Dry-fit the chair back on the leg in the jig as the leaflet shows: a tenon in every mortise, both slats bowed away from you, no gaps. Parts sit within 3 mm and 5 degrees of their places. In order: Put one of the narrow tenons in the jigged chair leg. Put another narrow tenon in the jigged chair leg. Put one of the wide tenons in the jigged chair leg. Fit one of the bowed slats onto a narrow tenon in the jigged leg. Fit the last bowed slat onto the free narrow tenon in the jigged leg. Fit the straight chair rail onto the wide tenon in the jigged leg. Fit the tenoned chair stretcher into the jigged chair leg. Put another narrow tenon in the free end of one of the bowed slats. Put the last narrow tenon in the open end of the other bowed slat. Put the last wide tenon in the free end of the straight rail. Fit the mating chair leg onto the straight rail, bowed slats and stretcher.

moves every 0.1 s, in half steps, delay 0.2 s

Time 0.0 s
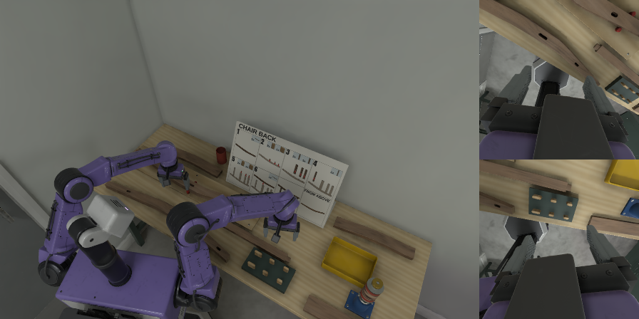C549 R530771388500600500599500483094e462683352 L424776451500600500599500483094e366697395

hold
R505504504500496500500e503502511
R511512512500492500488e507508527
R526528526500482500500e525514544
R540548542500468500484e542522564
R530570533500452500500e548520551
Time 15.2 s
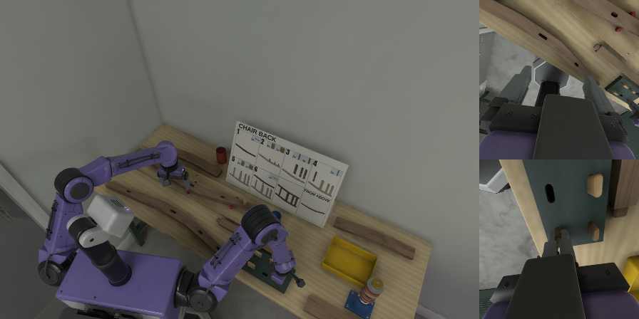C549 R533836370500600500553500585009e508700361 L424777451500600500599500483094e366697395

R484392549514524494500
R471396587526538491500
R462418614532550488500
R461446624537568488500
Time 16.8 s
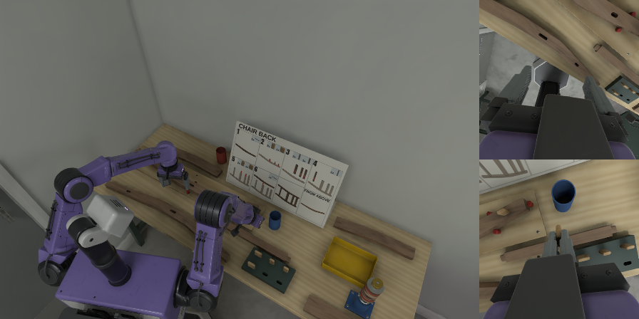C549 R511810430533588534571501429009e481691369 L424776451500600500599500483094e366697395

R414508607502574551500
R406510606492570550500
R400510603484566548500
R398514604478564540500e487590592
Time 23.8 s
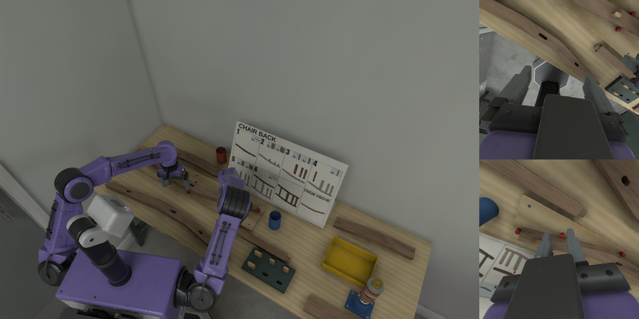C549 R484812443500600501400500502028e491702379 L424777451500600500599500483094e366697395

R540494403498614499504e523466434
R539498405498612499500e512466437
R537500405498610501500e512470437
R538502403498610501497e500468442
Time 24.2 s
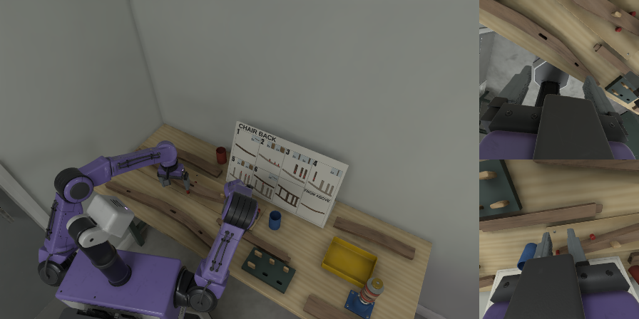C549 R490811427500600501423499564032e495696368 L424777451500600500599500483094e366697395

R537506400498612501500e493468444
R538512396498612499500e490472447
R536518394498610499500e488476455
R535528391498606499500e494484463
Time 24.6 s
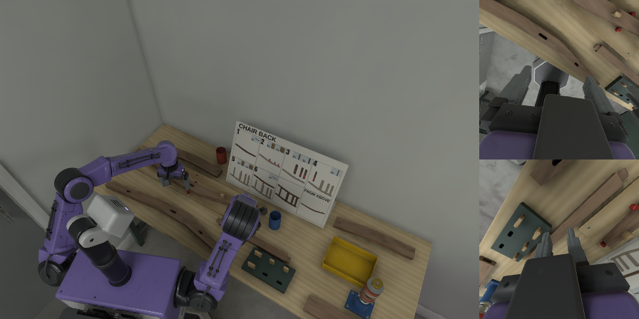C549 R497812410499600501479499598029e495691358 L424776451500600500599500483094e366697395

R534540395498600499500e497492481
R526558414498584499504e510508509
R519568441498566499500e514520539
R509560467500540500497e516524546
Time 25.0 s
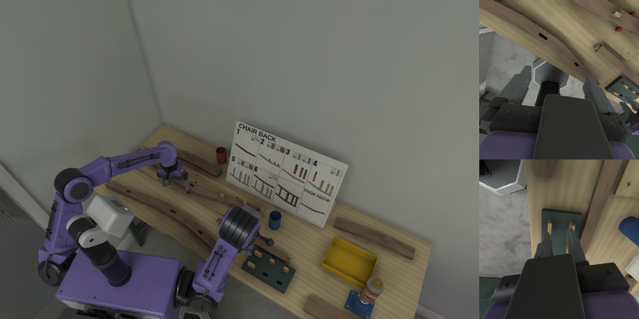C549 R503819392500600501538500593033e495689353 L424776451500600500599500483094e366697395

R504542487500520500500e512520537
R501520496e507512521
R501508498e502506509
Re499502502
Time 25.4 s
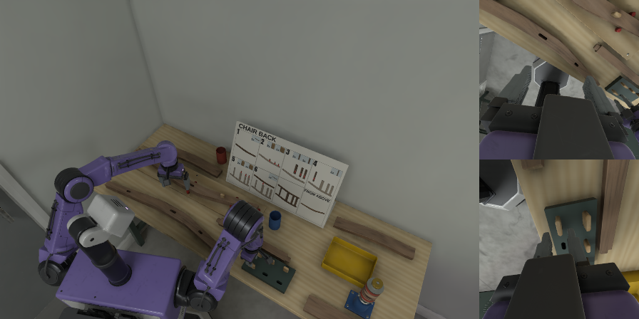C549 R504827388499600500554500584030e498693360 L424777451500600500599500483094e366697395

hold
hold
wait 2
R498516501
R498530501499500498500
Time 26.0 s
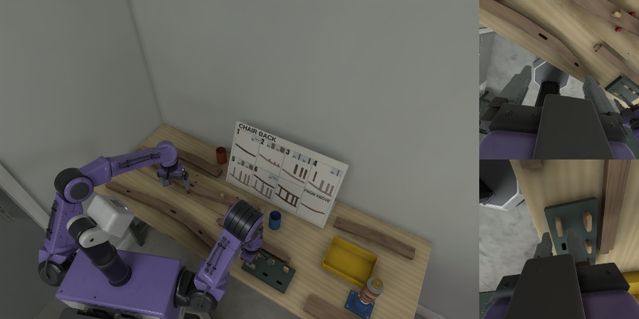C549 R504827388500600500554500584030e498693360 L424777451500600500599500483094e366697395

R499540502e508528544
R500540500e511528541
R500538500e511528536
R501534498e505526535
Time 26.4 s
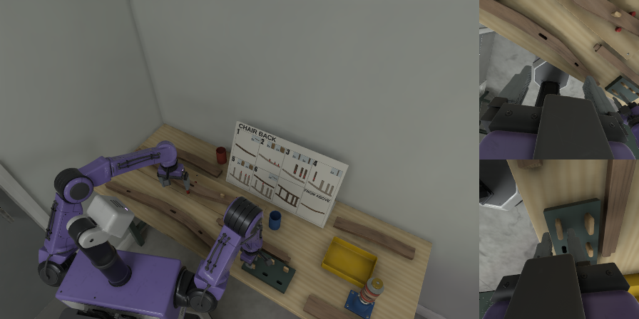C549 R504832388501600500554500584030e499697367 L424776451500600500599500483094e366697395

R500522500e501518525
Re501508513
hold
hold
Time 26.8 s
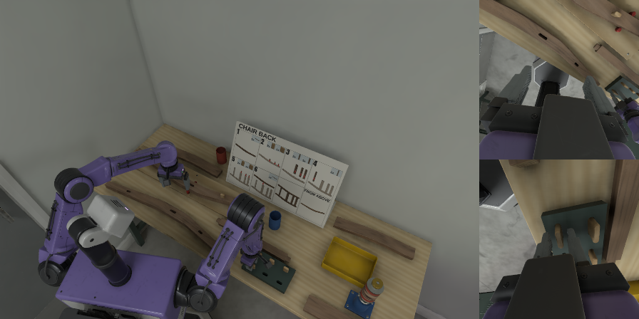C549 R504838388501600500554500584030e499700371 L424776451500600500599500483094e366697395

hold
R498500499500498500470
hold
hold
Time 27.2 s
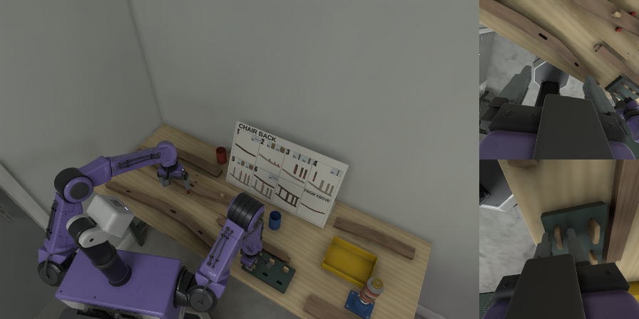C549 R504838388501600500553500585009e499700372 L424777451500600500599500483094e366697395

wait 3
R501494498
R500484500
R500468500
R498452501500498500500
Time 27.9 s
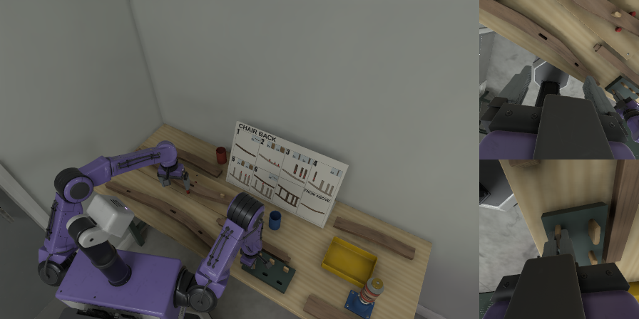C549 R504837388501600500553500585009e499700371 L424777451500600500599500483094e366697395

R482430505496486501500e490456426
R461414514493468504500e485454421
R426422527488448505500e482468445
R400442536483434508500e486486484
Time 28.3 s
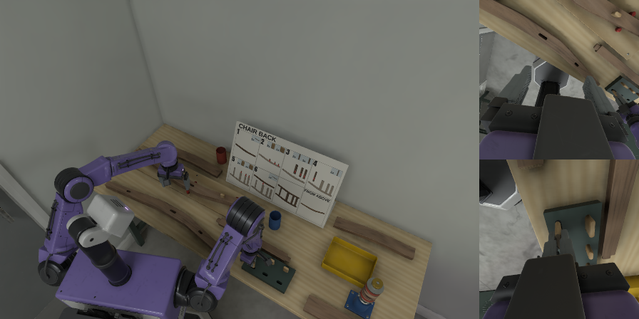C549 R503830388501600500551500586009e499695363 L424777451500600500599500483094e366697395

R384468542483426510500e493506523
R379486547484422512500
R377496546485420515500
R375502546487420517500
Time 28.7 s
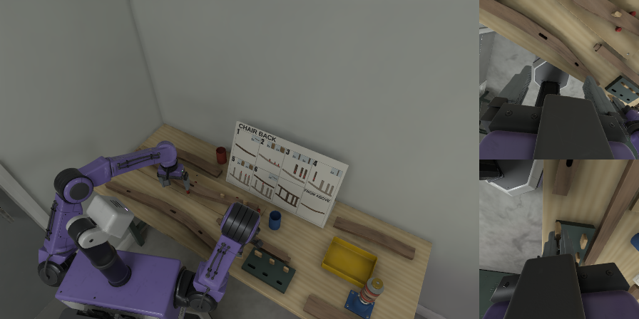C549 R486818395499599490513510599009e495692360 L424776451500600500599500483094e366697395

R372506543489422518500
R371510538493424519500
R377518532497432518500e465540571
R388522522500442515500
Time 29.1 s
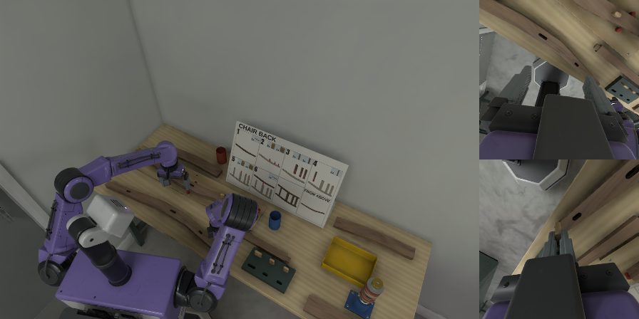C549 R467819402498598482471517594009e494696370 L424776451500600500599500483094e366697395

R413522515501458511500
R440516508502474509500
R466510503500486506500
hold
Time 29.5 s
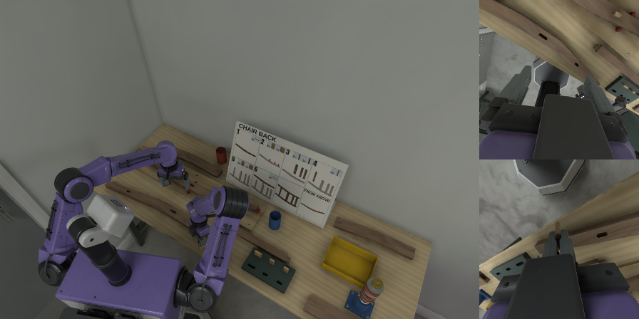C549 R447822406497598479437515576009e487703382 L424777451500600500599500483094e366697395

hold
hold
hold
R500498500 L500496500
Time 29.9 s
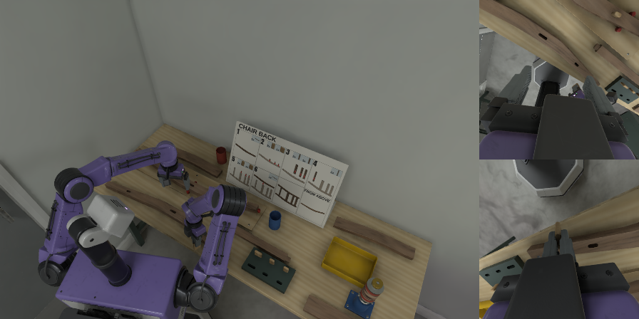C549 R444823406496598479434513574009e486704383 L424776451500600500599500483094e366697395

R500488500e498486499 L500488500e500488500
R500474500e498472499 L500472500e500472500
R500456500e498456499 L500456500e500458500
R500444500e501446496 L498444499e499450498
R500438500e504444493 L500438500e499446498
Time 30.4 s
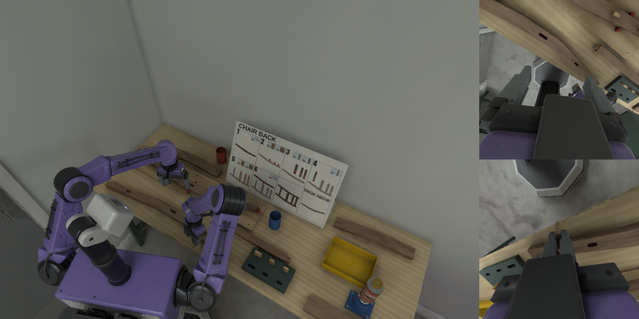C549 R444820407496598479434513574009e486700383 L424774451500600500599500483094e366693395

R500442500e503446497 L500442500e499446498
R500446500e501448498 L500446500e500448500
R500450500e500448500 L500450500e500448500
R500450500e500448500 L500450500e500448500
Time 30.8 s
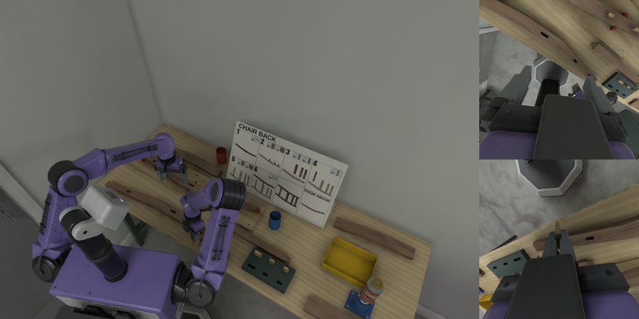C549 R444810407496598479434513574009e487691382 L424763451500600500599500483094e366684395

R500450500e500448500 L500448500e500448500
R501450498e500448500 L501450498e500448500
R501448498e500448500 L500448500e500448500
R500446500e501446498 L500448500e500448500
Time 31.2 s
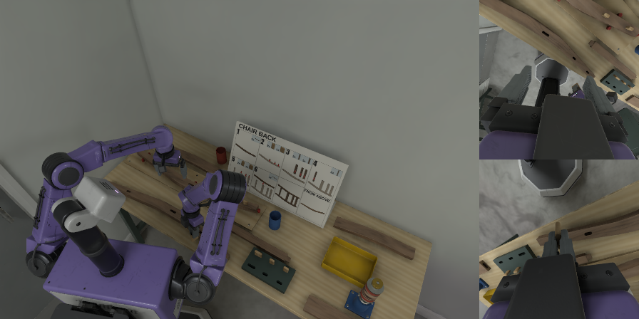C549 R444802407496598479434513574009e486684382 L424756451500600500599500483094e366678395

R500448500e500448500 L500448500e500448500
R498450499e499450502 L500450500e500448500
R498458499e498452506 L500456500e499450502
R500470500e496462507 L498470499e501458502
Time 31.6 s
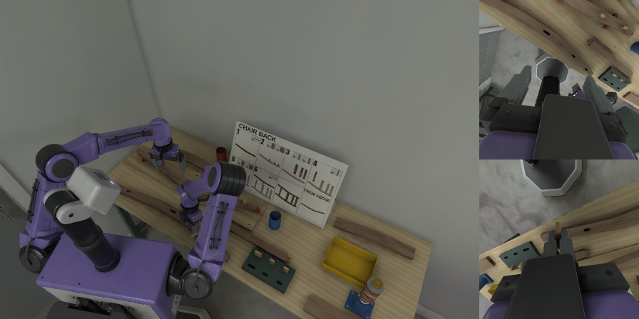C549 R444792407496598479434513574009e486673382 L424745451500600500599500483094e366666395

R500484500e496478505
Re499492502 L500496500
hold
hold
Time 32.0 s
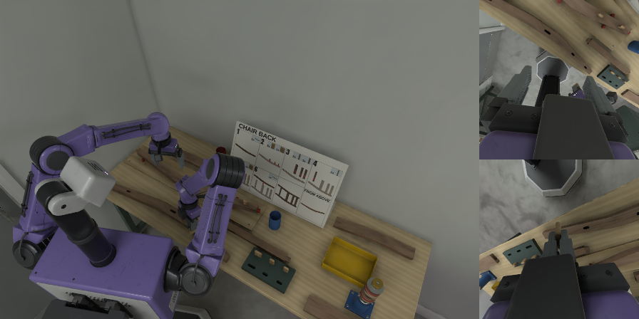C549 R444787406496598479434513574009e486668384 L424741451500600500599500483094e366661395

hold
hold
B503500495
B510500483
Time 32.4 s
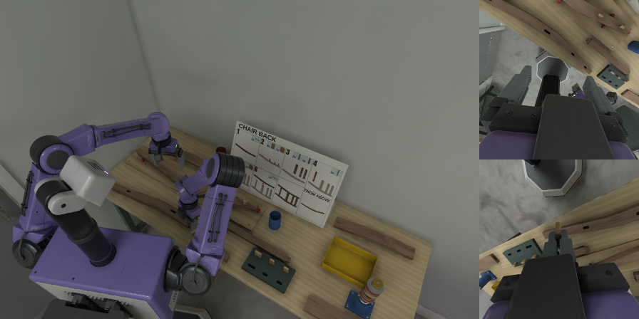C549 R444787407496598479434513574009e486668383 L424741451500600500599500483094e366661395

B518499468
R505502505500500500500 L505502505 B526499454
R507502504 B533498443
L507502504 B538498435
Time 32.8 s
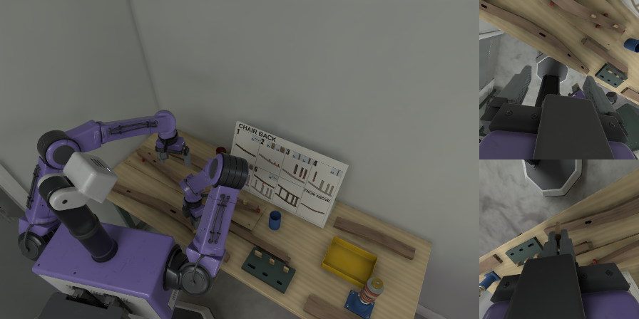C549 R450787408495598479439513578009e489668383 L433740454500600500597500477094e370661401

B540497430
B541497428
L501498496 B541497430
B538498436
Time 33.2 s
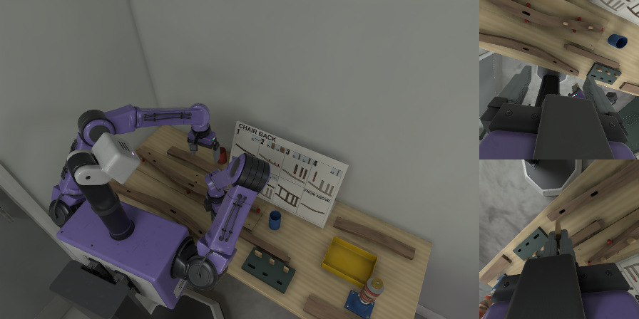C549 R473787414490598481458513590009e506668379 L467741462500600500589500455094e396661426

B533498444
B526499454
R497498497 B519499468
L493496496 B510499483
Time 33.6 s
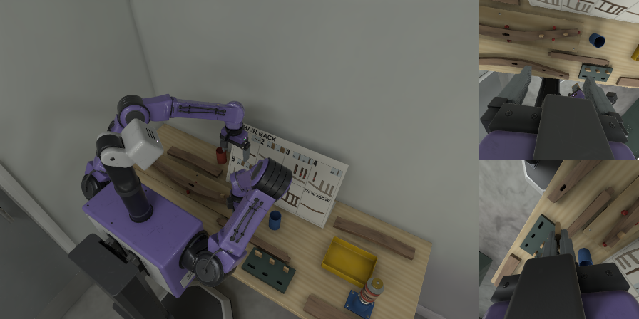C549 R492787415487598483474513596009e518668375 L494741463500600500580500441094e417661440

R494498498 B505500498
L492498500 B507500513
B515500528
R500502506 L500502508 B523500543
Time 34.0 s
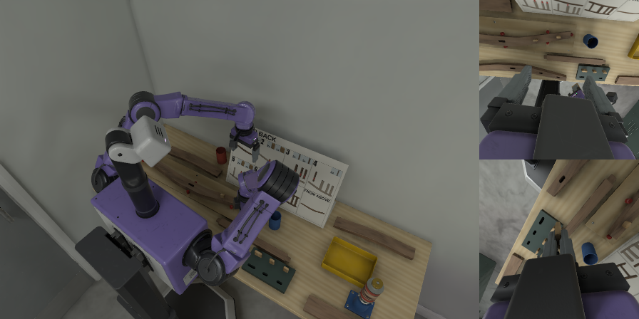C549 R494787416487598484476513596009e520668376 L497740464500600500579500439094e420661443

B530501556
R502502509 L501504511 B535502566
B538502571
B540503573
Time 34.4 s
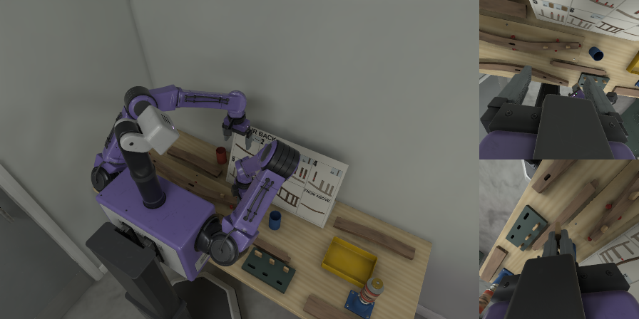C549 R492787437489598482461513591009e524668402 L488741486500600500588500452094e415661452

R496498499 B540503574
B538503571
B535502563
B530502554
